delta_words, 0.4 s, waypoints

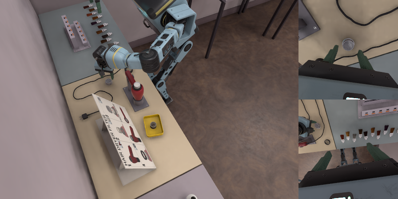R -325 781 1155, 0 100 0, -52 0 85, 110. L -279 1101 874, 0 100 0, -98 0 19, 61. Base. Camera 1165, -1 84 54, 100 1 0

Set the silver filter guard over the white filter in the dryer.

R right 0 L down 46 away 1 tipaway 0 B500500500
